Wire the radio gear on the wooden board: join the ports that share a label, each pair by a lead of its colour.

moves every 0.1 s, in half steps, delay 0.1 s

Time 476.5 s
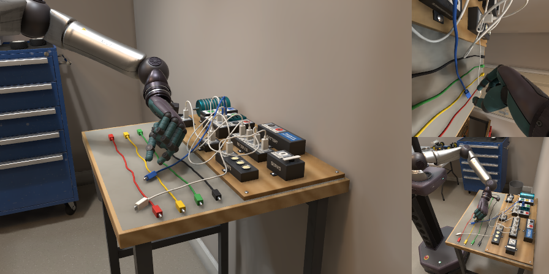C520 R473576445460568439584500445007t515531625i516562626m506544574r490540566l478539560e390505512

R489514485t500496500i499504500
R480528475
R478538475502500502500
R487536485
R496530494
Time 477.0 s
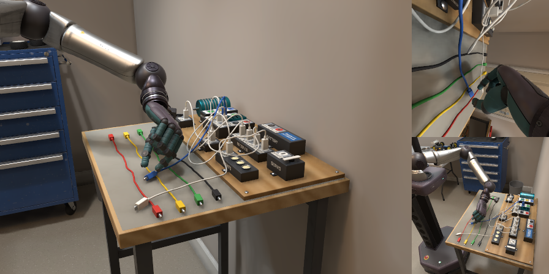C520 R471580443460568439584500445013t515527625i515566626m506544574r490540566l478539560e390507511

R500522500
R504512506
R507506510
hold
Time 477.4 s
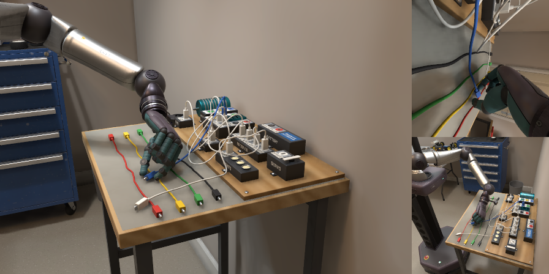C520 R471584443459568439584501445013t515527625i515566626m506544574r490540566l478539560e391509511

Ri500500499
hold
Rt500507500i501493500
Rt500506500i500495500
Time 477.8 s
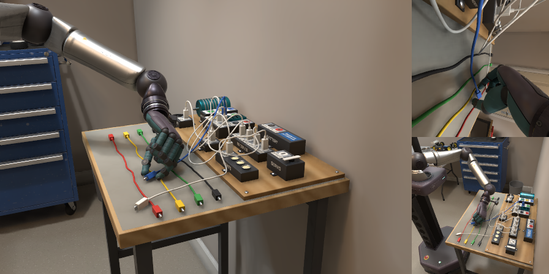C520 R471584444459568439584501445013t515527625i515567625m506544575r490540566l478539560e391509511

Rt500506500i501493500
Rt500506500i501491499
Ri501491499
R498500500t500506500i501496499
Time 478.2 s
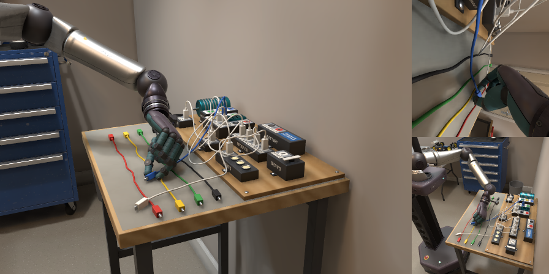C520 R472584444460568439584501445003t515535625i515562627m506544574r490540566l478539560e391509511

R498500500500500500500t500504499i501492498
Rt501513495i503483494m500500498r500500498l501500498
Rt503521491i505474490m500500497r500500497
Rt503523490i505473489m500500497l501500497
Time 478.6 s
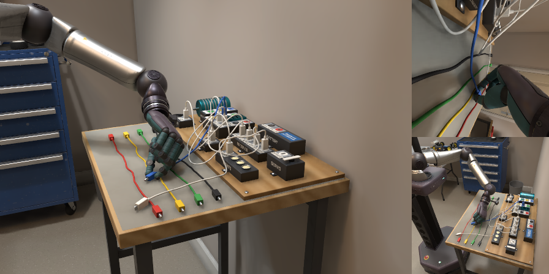C520 R472584444460568439584500445000t515538624i515560626m506544573r490540565l479539559e391509511

Rm500500497r500500497
Rt502520492i504476491m500500497r500500497l501501497
Rt503522491i505474489m500500497r500500497
Rm500500497r500500497l500500498
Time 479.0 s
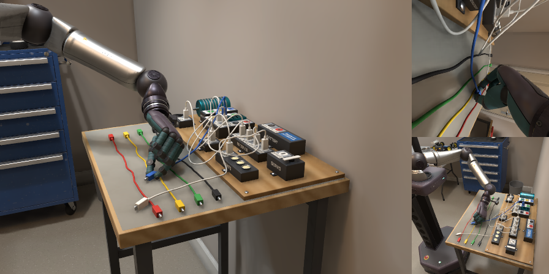C520 R471584444460568439584500445000t514539624i517559626m507544570r490540562l479539556e391509511

Rm500500497r500501497l500500498
Rm500500497l500500498
Rm500500497r500501497l500501498
R498498496
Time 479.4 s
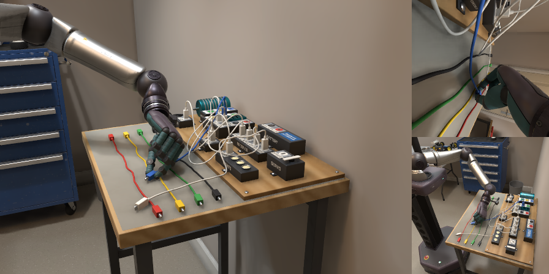C520 R472584444460568439584500445000t512539624i516559626m507544566r490541558l479540553e391509511

R498486498m500501498r500501498l500501499
R500470502502500500500t505520492i504477490m500501498l500501499
R501446518508496496500t504513496i503483494r500501499l500501499
R502428538513494491500t504510497i501486495r500501499e467442510
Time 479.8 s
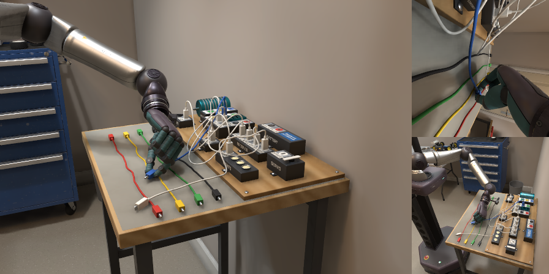C520 R472581444460568439584501445000t512539624i519558626m507545563r490542556l478541551e390506512

R502420566521490487500
R502418590529486482500
R502426604535484480500
R503434610539482480500
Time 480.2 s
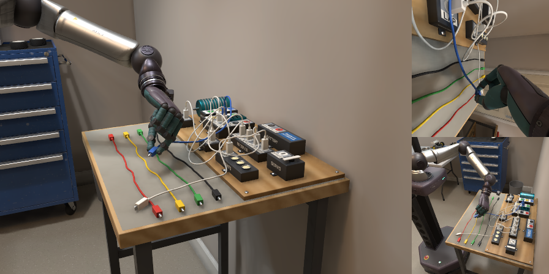C520 R472571454467576445586500449000t512537624i517559626m507545563r490543556l478542551e384497513

R505446610539482482500
R505452610541482481500e451428489
R506458606541482481500
R508462604543482483500t502512496
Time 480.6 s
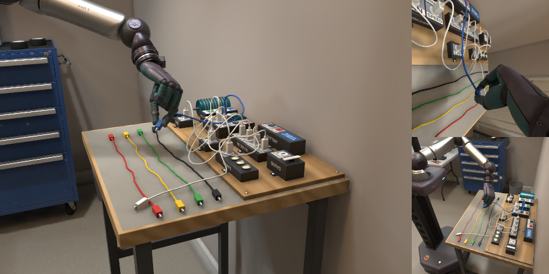C520 R474562472481590460591501458000t513537624i517559626m507545563r490543556l478542551e375483512

R512466599543482483500
R516468597543482485500
R524470593543482485500
R528474592543482487500
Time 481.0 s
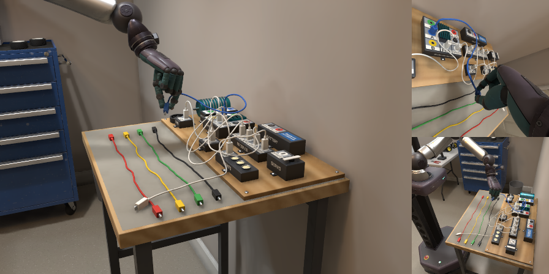C520 R477556492494598484595501469000t512537624i517559626m507545563r490543556l478542551e371469508

R538476590545482489500
R543480588545482489500
R553482583546482491500t503514495i502484494e581428453
R563486578546482491500t503516494i502482493
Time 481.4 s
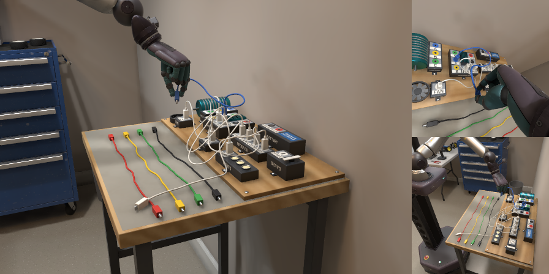C520 R483553508501600508598501479000t512537624i517559626m507545563r490543556l478542551e380457502

R575490574546480493500t503518493i502480492
R584492569546482493500t504520492i503478491
R586496561542484493500t505522491i505476490
R579498553538486496500t505523491i505475489
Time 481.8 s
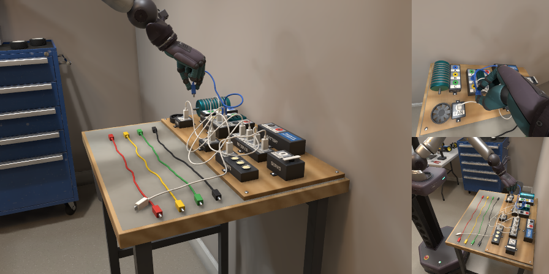C520 R493552520502596529599501489000t511538624i516558626m507545563r490543556l478542551e397448492

R573504548534488496500
R575514553534486498500
R584528561536486498500
R580542561534486500500
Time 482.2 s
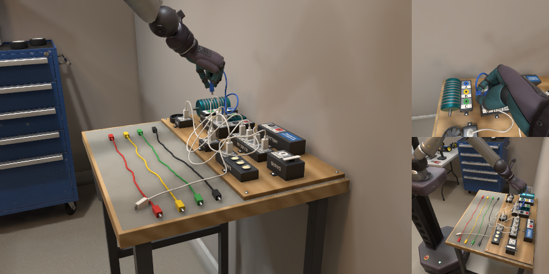C520 R507554531500587549600501498000t510538624i516558626m507545563r490543556l478542551e432450465

R569552554532490500500t507523491
R548552539524494501500
R530548526
R513536515
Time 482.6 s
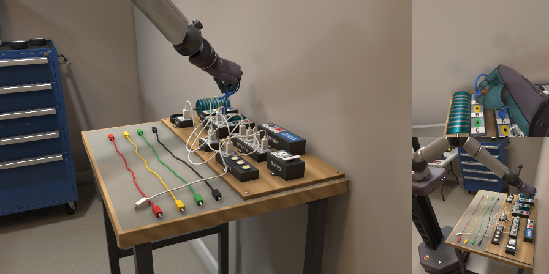C520 R517561540497579561600501504000t510538624i516558626m507545563r490543556l478542551e446464455

Rt507522492i505476490
R500510502t506516495i503483494
Rt505511497i502487496
hold
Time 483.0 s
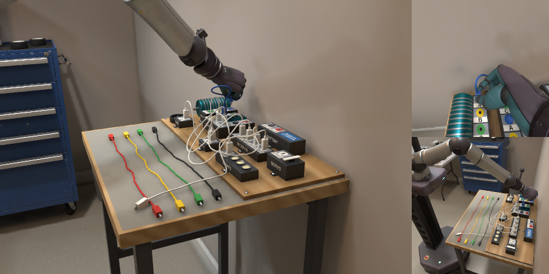C520 R519565542497578563600501504000t511537624i516558626m507545563r490543556l478542551e449470454

hold
R498500498
R498506500500500508500
R500512500499500516500
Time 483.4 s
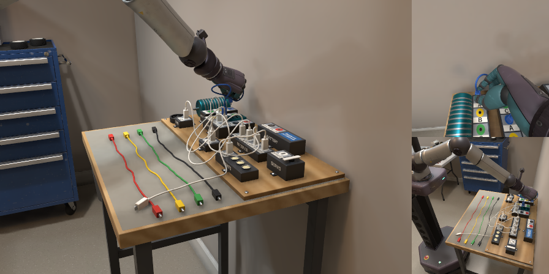C520 R519566542497578563600501504000t513537625i516558626m507545563r490543556l478542551e449471454

R500512502
R500510502
R500510498
R498510494500500498500
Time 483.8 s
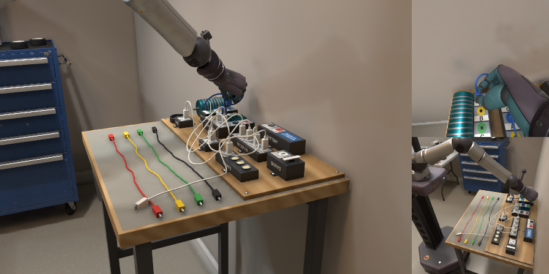C520 R519568543492577563600507504000t513537625i516558626m507545563r490543556l478542551e447470461

R498510494502500496500
R498510494502500494500t503514496i502485495
Rt503516495i503483494
Rt503518494i503481493
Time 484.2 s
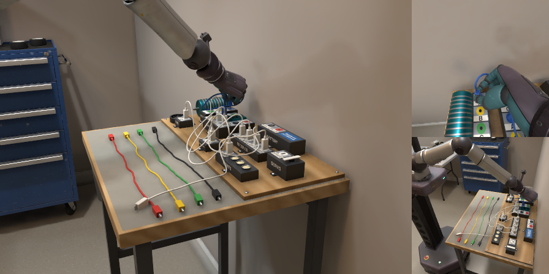C520 R519569542493577563600506504000t513537625i516558626m507545563r490543556l478542551e449472458

Rt504521492i504479491
Rt504523491i505477490
Rt504525490i504475489
hold
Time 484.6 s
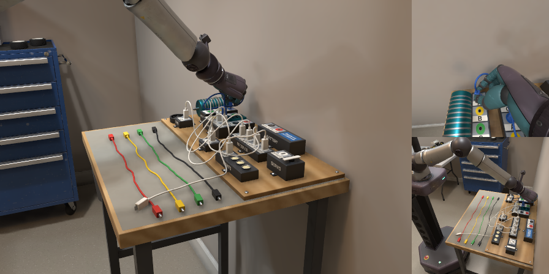C520 R519569542494577563600505504000t514537625i516557626m507545563r490543556l478542551e450473456

R496504498t504527488i505473487
R492514495502500496500t505529487i505471486
R492512495507502492500i504470485e540552425
R494514492509496487500t505529487e546570407
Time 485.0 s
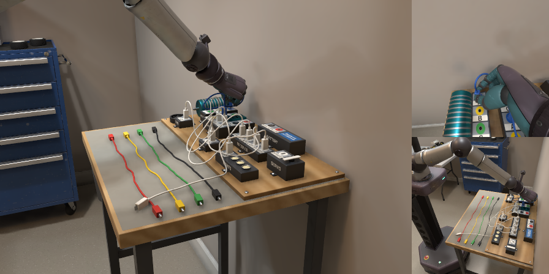C520 R519570542494577563600504504000t514537624i517557626m507545563r490543556l478542551e450474455

R496516494507490486500e539574415
R496516498503498488500e523556450
R494520498502510492500
R494520500500510498500
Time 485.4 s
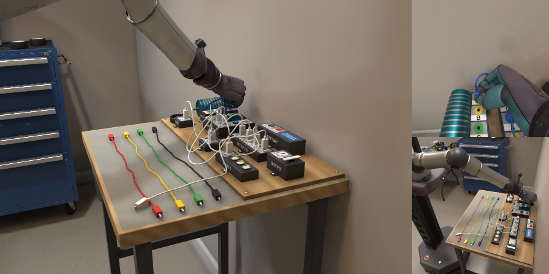C520 R519570541498575566600497506000t515537625i517557626m507545563r490543556l478542551e456482442

R494520500500502500500
R496516500500494500500
hold
hold
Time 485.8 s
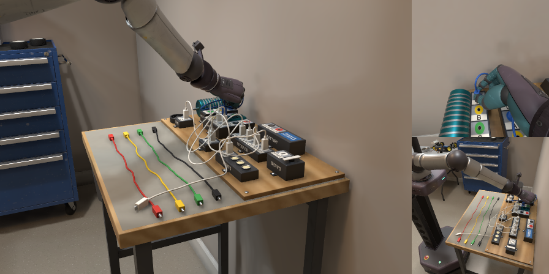C520 R519571542502575567600495503000t515537624i517558626m507545563r490543556l478542551e457485441

hold
hold
R496514502
R496514504500500498500
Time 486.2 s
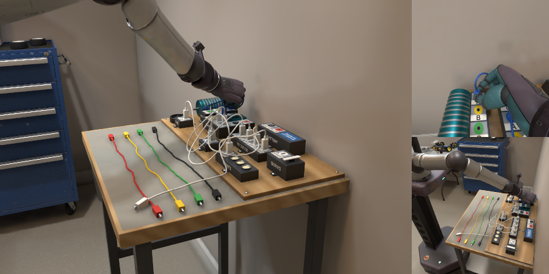C520 R519572542501574567600495505000t516537624i517558626m507545563r490543556l478542551e457485441

R496514500
R496514496500500500500
R498510496499500514500
R500506498498498528500
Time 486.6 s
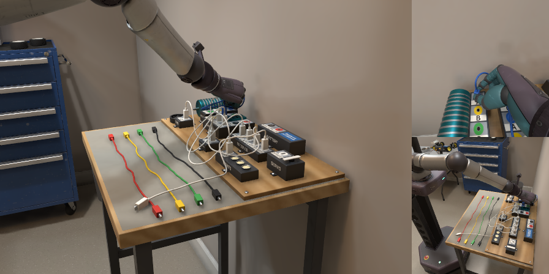C520 R519572541502574567600494504000t516537624i517558626m507545563r490543556l478542551e457486440

R500500500498498528500t501524490i503475488m500500502r500500501l500500501
R500498500t500510496i501489495r500499504
R498498500t499496500i499502499m500500508r500498508l501498504
Rt499493500i498506500r500499505l501497507
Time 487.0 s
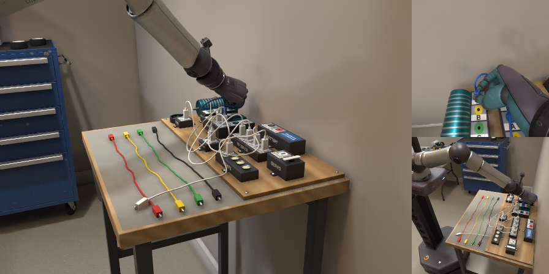C520 R519571542491574566600507505000t515537624i518558626m507545564r490542557l478542552e453478450

Rt500493500i498506500m500499504r500499503
Ri498505500m499500502r500500503
Rt500498500m499500502l500500502
hold
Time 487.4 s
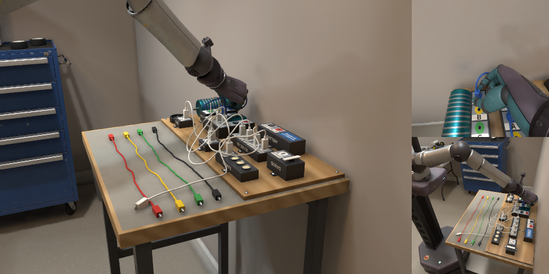C520 R519572542491574566600508505010t515530624i515564626m506544571r490541563l479539558e452477452

R499488488t500501500m500500502r500500502
R499470478t500501500i499500500
R496442462498502500500m500499501
R489414453494502500500t500503500i500497500m500499501
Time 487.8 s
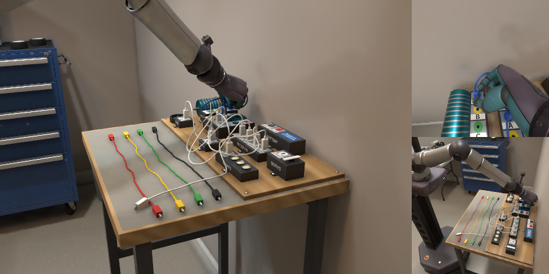C520 R519569540491574566600508505010t515530624i515565626m506544573r490541566l478539559e452475451

R472406438486506499500t501505499i501494499r500500499
R449412427478508497500t500501500i500498500r500499500
R430434412470510498500t500507498i501492498r500500499
R420454399464512498500t500499500i500500501r499500500
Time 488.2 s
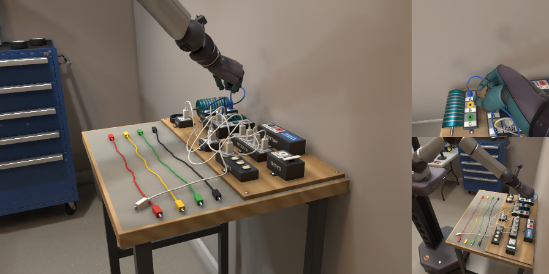C520 R513555529494581558600507501003t515534624i516560625m506543574r490540566l478539559e440452453

R417472391458514501500i500501500
R415482389456516501500
R419488391454518501500
R425490392454518501500
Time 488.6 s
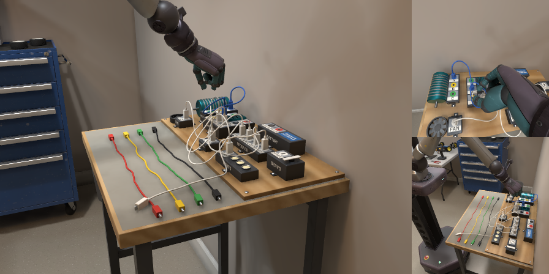C520 R499552511497592538599507491004t515533624i516560625m506544574r490540566l478539559e416439470

R431494394454518503500
R437496396452516505500
R443502395452516505500e384566609
R451504395452516507500
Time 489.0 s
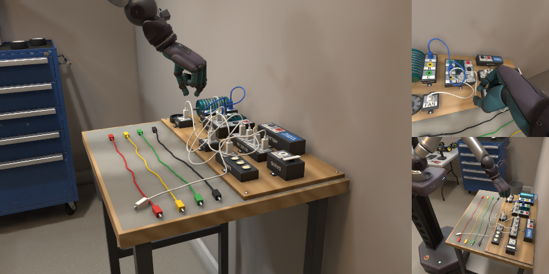C520 R489552493497599515598506480005t515533624i516561625m506544574r490540566l478539559e395444489

R457508394452518507500
R461510392452518509500
R467514392453518511500
R471518390455518513500
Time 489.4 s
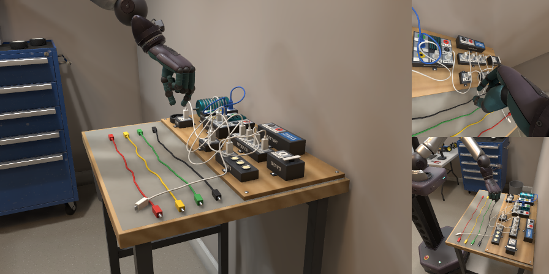C520 R483554478494600493596504471005t515533624i516561625m506544574r490540566l478539559e386453499

R477520387455518513500
R481522383457518515500
R485526381457516515500
R488528376457518517500e538594526
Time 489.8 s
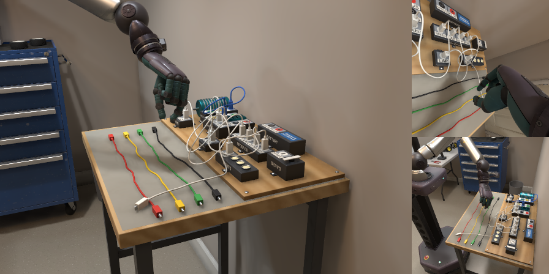C520 R479557459484594470592503460005t515533624i516561625m506544574r490540566l478539559e384466506

R490534372457518517500e545602521
R490538370459518519500e557604513
R488546370463516518500
R488554372465516518500
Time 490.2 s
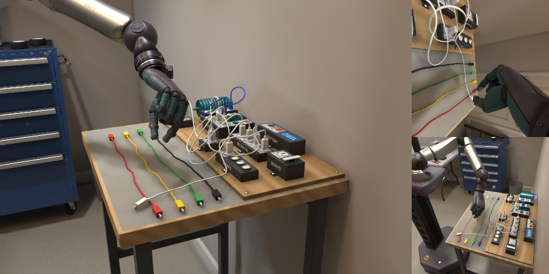C520 R477562438471582451587501451005t515533624i516561625m506544574r490540566l478539559e391482509

R487560387471514516500
R486562407477512513500
R488556433485506509500
R489550455
